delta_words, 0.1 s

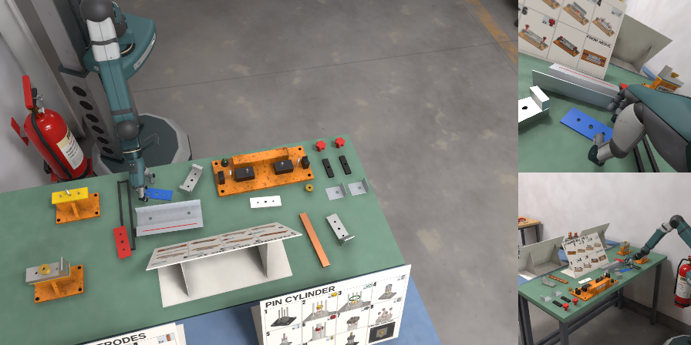R -292 1233 635, 32 94 -11, -10 -9 -99, 31, tips 15 15 107, 16 78 108, 6 44 74. Base. Camera 1259, 6 86 51, 100 -7 0

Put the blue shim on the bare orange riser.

R right 14 up 2 tipaway 5 ccw 1 tipleft 1 open 1t500500500m500500500 B500500500
